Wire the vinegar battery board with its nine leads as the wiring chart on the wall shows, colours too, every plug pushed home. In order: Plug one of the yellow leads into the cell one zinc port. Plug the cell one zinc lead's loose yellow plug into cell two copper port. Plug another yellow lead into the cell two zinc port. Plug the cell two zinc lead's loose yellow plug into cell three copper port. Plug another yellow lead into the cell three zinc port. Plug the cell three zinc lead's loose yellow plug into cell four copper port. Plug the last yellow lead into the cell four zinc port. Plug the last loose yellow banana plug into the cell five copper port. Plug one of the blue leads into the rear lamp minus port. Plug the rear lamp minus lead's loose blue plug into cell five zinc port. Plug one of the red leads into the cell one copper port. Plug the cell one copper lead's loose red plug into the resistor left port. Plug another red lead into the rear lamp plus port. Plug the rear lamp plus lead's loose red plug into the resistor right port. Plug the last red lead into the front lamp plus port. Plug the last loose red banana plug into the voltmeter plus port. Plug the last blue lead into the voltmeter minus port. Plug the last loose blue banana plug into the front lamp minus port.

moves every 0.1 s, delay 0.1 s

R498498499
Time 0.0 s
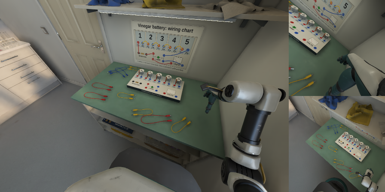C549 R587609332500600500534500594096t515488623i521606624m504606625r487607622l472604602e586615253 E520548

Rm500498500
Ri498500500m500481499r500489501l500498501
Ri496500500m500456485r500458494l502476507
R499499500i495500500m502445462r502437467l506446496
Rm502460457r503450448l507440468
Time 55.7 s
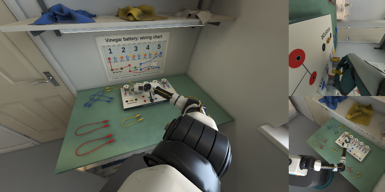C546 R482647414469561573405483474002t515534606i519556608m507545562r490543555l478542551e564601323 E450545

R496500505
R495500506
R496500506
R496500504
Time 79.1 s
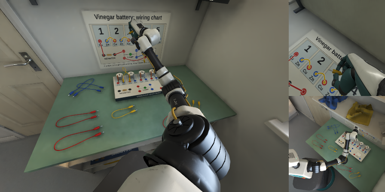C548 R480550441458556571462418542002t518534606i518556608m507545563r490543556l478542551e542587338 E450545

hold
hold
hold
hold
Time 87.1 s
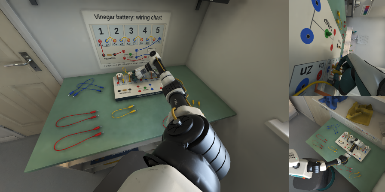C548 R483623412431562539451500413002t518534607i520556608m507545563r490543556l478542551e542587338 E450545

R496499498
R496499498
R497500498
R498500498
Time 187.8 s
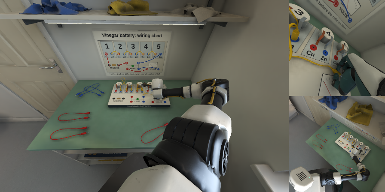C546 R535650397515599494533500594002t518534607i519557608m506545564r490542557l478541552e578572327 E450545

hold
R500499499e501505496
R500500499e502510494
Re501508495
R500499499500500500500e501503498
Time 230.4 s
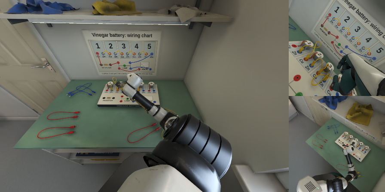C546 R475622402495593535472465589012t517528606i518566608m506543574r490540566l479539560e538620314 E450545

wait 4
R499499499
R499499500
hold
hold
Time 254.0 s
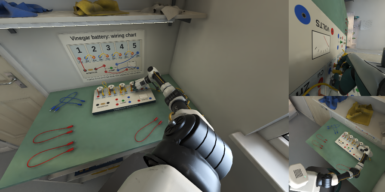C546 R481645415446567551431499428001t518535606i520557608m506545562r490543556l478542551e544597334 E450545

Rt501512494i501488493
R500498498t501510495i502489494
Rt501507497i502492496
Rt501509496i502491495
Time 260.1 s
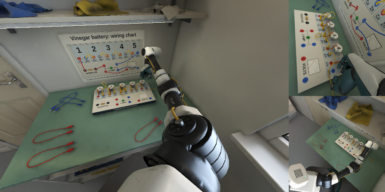C546 R508622415524593472421535551014t517527607i518567608m506544574r490540566l479539560e533586342 E450545

R515498501498536491500
R515498501500536492500
R516498501502536492500
R516498501504536493500
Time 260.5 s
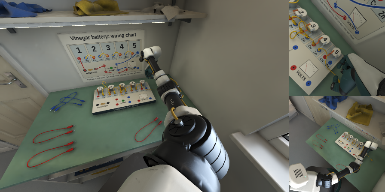C546 R514621416517590459462544581014t517527607i518567608m506544574r490540566l479539560e533587341 E450545

R515499500506536494500
R515499500507536495500
R516499499509536496500
R517498499511536496500
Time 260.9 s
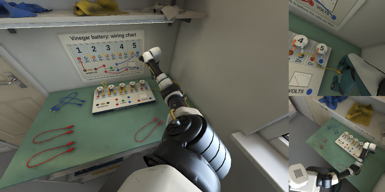C546 R520622417503592461512538592014t517527607i518567608m506544574r490540566l479539560e538590339 E450545

R517499499513535497500
R516500499514535499500
R516501498515534500500
R517502498517533500500
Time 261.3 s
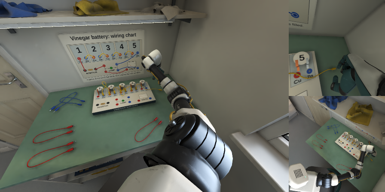C546 R526623418491598481558520579014t517527607i518567608m506544574r490540566l479539560e547593336 E450545

R517504497518531501500
R518506498519531502500
R517508498519528502500
R515510498518524502500
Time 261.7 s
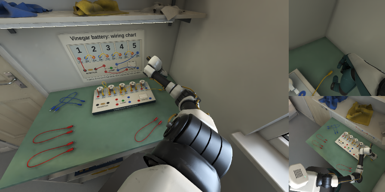C546 R534625419488598513587504548014t517527607i518567608m506544574r490540566l479539560e557594331 E450545

R512509498514518502500
R508507499509511502500
R504503499504505501500
hold
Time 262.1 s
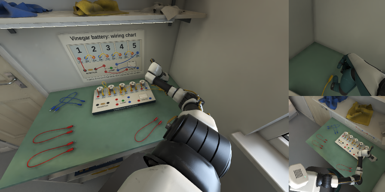C546 R538629420490594533596500528014t517527607i518567608m506544574r490540566l479539560e561595328 E450545

hold
hold
R500500500499497498500
R501502501498493496500
R501504503495486493500
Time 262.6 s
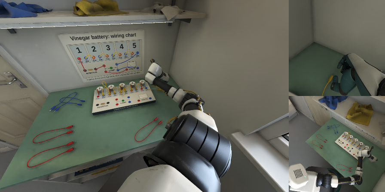C546 R539630420491594532596499529014t517527607i518567608m506544574r490540566l479539560e561596328 E450545

R502504504493480490500
R502505505491475488500
R502505504490472486500
R501505504490470486500
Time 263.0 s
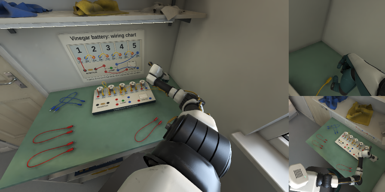C546 R540632422497598521584491554014t517527607i518567608m506544574r490540566l479539560e562596327 E450545

R500505503490469486500
R500505503490470486500
R500506503490471485500
R500506503490471485500
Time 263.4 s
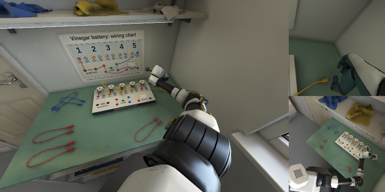C546 R540635423511599508550488586014t517527607i518567608m506544574r490540566l479539560e564594327 E450545

R499507502490470486500
R500508502490472487500
R500509501492477489500
R499510500495485493500
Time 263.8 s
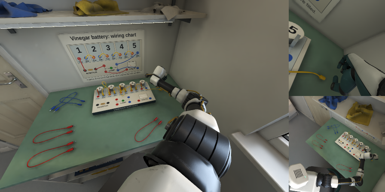C546 R541639424530596501509496599014t517527607i518567608m506544574r490540566l479539560e564594327 E450545

R499511499
R499507498500498499500
hold
hold
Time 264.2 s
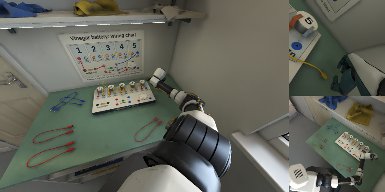C546 R541644425535593502495500600014t517527607i518567608m506544574r490540566l479539560e562597326 E450545

hold
R500498499
R500499499
R500502497500500497500
R500508494500499494500
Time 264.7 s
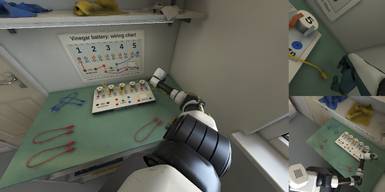C546 R542644425536593502495500600014t517527607i518567608m506544574r490540566l479539560e562597326 E450545

R500517491501498491500
R501524490501497490500
R500525493500497493500
R500520497500499497500
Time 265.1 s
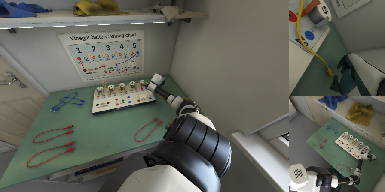C546 R542652422547588504492500600014t517527607i518567608m506544574r490540566l479539560e558604323 E450545

R500513499
R500508499
R500504499
R500503498
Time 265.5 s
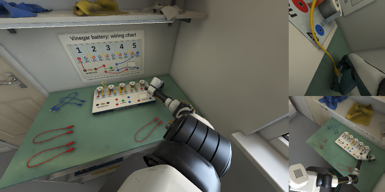C546 R543658422548588504491500600014t517527607i518567608m506544574r490540566l479539560e554608322 E450545

hold
hold
hold
R499497500t500505500i500495500
R499497501
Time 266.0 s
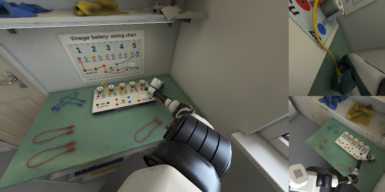C546 R542659422548588504491500600013t517527607i518567608m506544574r490540566l479539560e554608321 E450545

Ri500495500
Ri501495500
Rt501501500i501495500
Rt501502500i501495500
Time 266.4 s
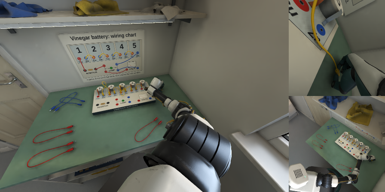C546 R542659422548588504491500600005t517532607i518560608m506544574r490540566l479539560e553608322 E450545

Rt500503500i500495500
Rt500500499i500499499
Rt500502498i500497498m500500499r500500499l500500499
Rt501506496i501494496m500500497r500500497l501500497
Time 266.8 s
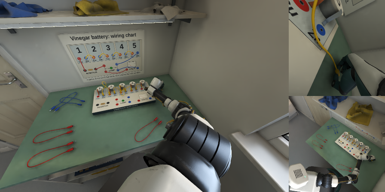C546 R542659422548588504491500600003t517532607i518558608m506544574r490540566l479539560e553608322 E450545

Rt501508496i502493496
Rm500500497r500500497l501501497
Rt500508497i501491496m500500497r500500497l501500497
Rm500500497r500500497l500500498
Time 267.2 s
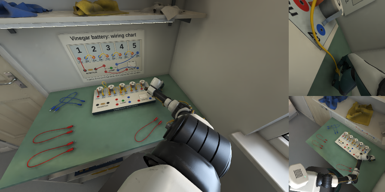C546 R542659422548588504491500600001t518534605i520557607m506544571r490540563l479539556e553608322 E450545

Rt501507497m500500497r500500497l500500498
Ri502491495m500500497r500500497l500500498
R500496499
R500494499m500500497r499501498l500501498
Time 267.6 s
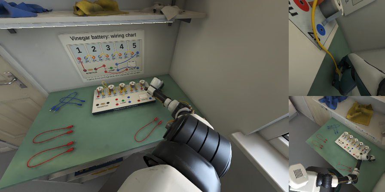C546 R542659422548588504491500600001t518534606i519557608m506544567r491540559l479539553e553608322 E450545

R500489499
R499483499501500501500
R496468498503504505500m500501498r500501499l500501499
R492454498505510510500
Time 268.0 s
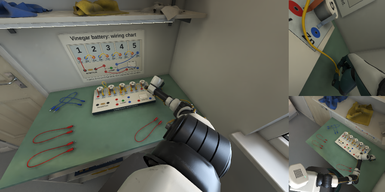C546 R542654422547588505492499600001t518534606i519557608m506544564r490541557l479540552e555607322 E450545

R488447498508516516500
R483449497510520520500r500501499l500501500
R475458497512522523500
R468468496512524525500
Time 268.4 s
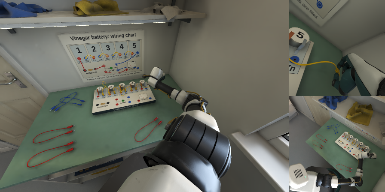C546 R535634422526596508517487598001t518534606i519557608m506545563r490542556l478542551e564595326 E450545

R463481496512524525500
R459489496513524525500
R456497495513524525500
R455501495513524525500
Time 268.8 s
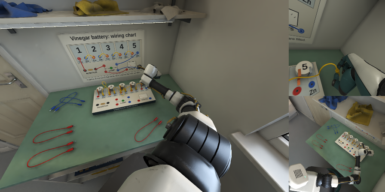C546 R518627421495597522555484582001t518534606i519557608m506545563r490542556l478542551e558600327 E450545

R453507495512523524500
R454513495511521522500
R464523495509517517500
R479530496507512512500
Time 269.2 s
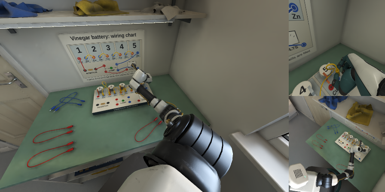C546 R499631420474586543581496558001t518534606i519557608m506545563r490542556l478542551e538614322 E450545

R491527498504506507500
R499518499
R501509499
R500504498
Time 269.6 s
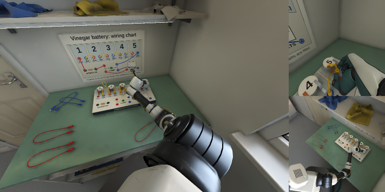C546 R495641420471582549586500551001t518534606i519557608m506545563r490542556l478542551e531619317 E450545

hold
R500499498
hold
Rt501506498i502491494r500501499
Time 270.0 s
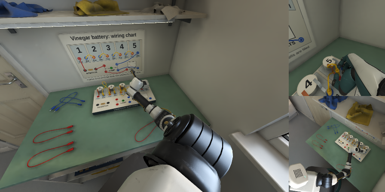C546 R495642420471582549586500551001t518534606i519557608m506545563r490542556l478542551e531619316 E450545

hold
R500498499
hold
hold
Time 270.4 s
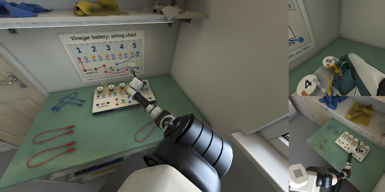C546 R495642420471582549586500551001t518534606i521556608m506545563r490543556l478542551e531619316 E450545

R500500499
R501503500
R501504500
R501504500
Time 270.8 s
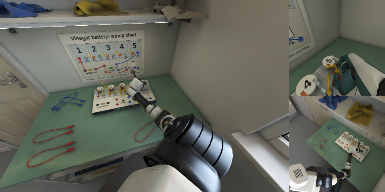C546 R495644420471582549586500551001t518534606i521556608m506545563r490543556l478542551e531619316 E450545

R501503499
R501503498
R500502498
R500503498
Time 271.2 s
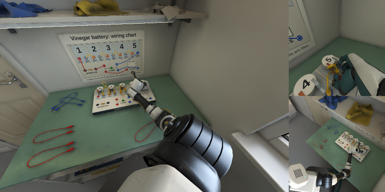C546 R496645420471582549586500551001t518534606i521556607m506545563r490543556l478542551e531620316 E450545

hold
hold
hold
hold
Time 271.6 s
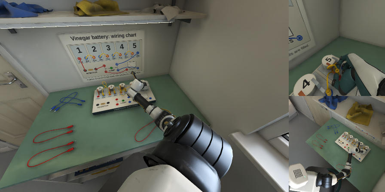C546 R496645421470582550586500551001t518534606i521556607m506545563r490543556l478542551e531620316 E450545

R500500498t502507498
R500498498
R500496499
R500494499
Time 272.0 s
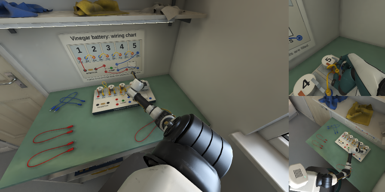C546 R496645420471582549586500551001t519534606i521556607m506545563r490543556l478542551e531620316 E450545

hold
hold
hold
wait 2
R499498499
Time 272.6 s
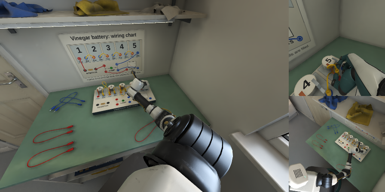C546 R496644420471582549586500551002t519534606i521556607m506545563r490543556l478542551e531619316 E450545

R498499499
R499501499
R500502499
R500502498
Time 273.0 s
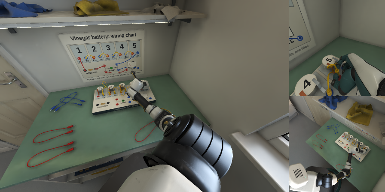C546 R495645420471582549586500551002t519534606i521556607m506545563r490543556l478542551e530620316 E450545

R500501498
R500501498
hold
hold
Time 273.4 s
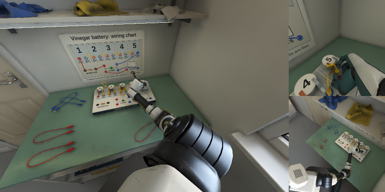C546 R495645421470582549586500551002t519534606i521556607m506545563r490543556l478542551e530620316 E450545

hold
R500499498
R500497498
R500495499
R500493499
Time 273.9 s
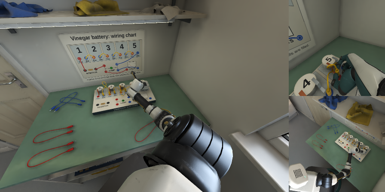C546 R495645420471582549586500551002t519534606i521556607m506545563r490543556l478542551e531620316 E450545

hold
hold
hold
R501499498
R502501498
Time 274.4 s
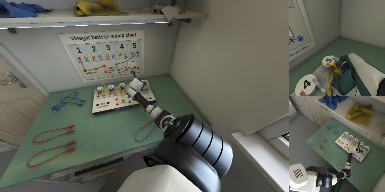C546 R495644420471582549586500551002t519534607i521556607m506545563r490543556l478542551e531619316 E450545

R501502498t502508497i499491495
R501502498
R500502498
R500501498i501493496
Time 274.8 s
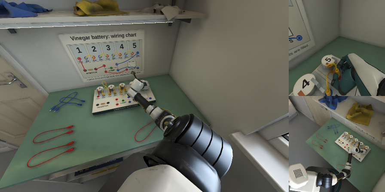C546 R496645420471582549586500551002t520534607i519556607m506545563r490543556l478542551e531620316 E450545

hold
R500501499
hold
hold
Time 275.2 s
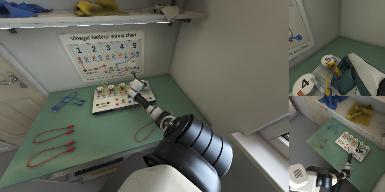C546 R496645420471582549586500551002t521534606i519556607m506545563r490543556l478542551e531620316 E450545

R499499498
R499496498
R500494498
R500493499t499508497i502492496
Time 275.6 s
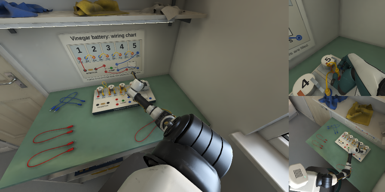C546 R496645420471582549586500551002t521534606i519556607m506545563r490543556l478542551e531620316 E450545

hold
hold
hold
hold
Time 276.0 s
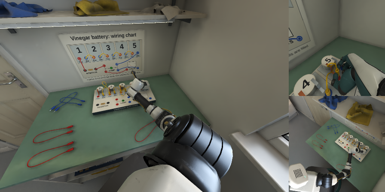C546 R496644420471582549586500551002t520534607i520556608m506545563r490543556l478542551e532620316 E450545

hold
R499498498
R498499497
R498500497
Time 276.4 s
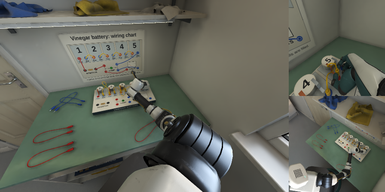C546 R496644420471582549586500551002t520534607i520556608m506545563r490543556l478542551e531620316 E450545

R499501498
R500502499
R500502499
hold
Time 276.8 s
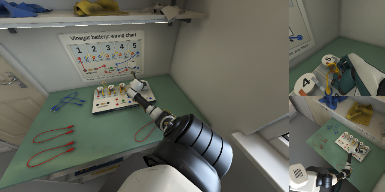C546 R495645419471582549586500551002t520534607i520556608m506545563r490543556l478542551e531620316 E450545

hold
R500498498
R500496498
R500494499
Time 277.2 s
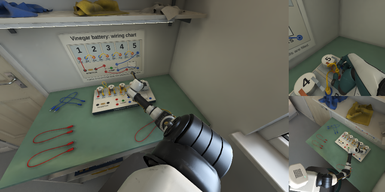C546 R495645419471582549586500551002t520534607i520556608m506545563r490543556l478542551e531620316 E450545

R500492499
hold
hold
hold
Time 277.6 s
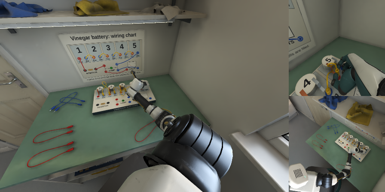C546 R495643419471582549586500551002t520534607i520556608m506545563r490543556l478542551e531620316 E450545

R500500501502500497500
R500501503504500495500
R499501501503500496500
R500500499
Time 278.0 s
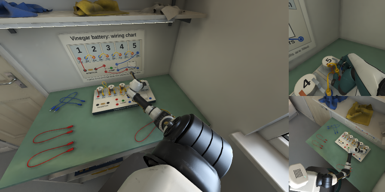C546 R496644420474582552586495551002t520534607i520556608m506545563r490543556l478542551e530620315 E450545

R501501499
R501502499
R500502498
R500502498
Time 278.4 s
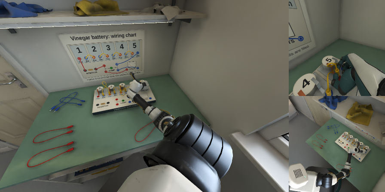C546 R496645421475582552586494551001t520534607i520556608m506545563r490543556l478542551e529620315 E450545

hold
hold
R500501498
R499501497
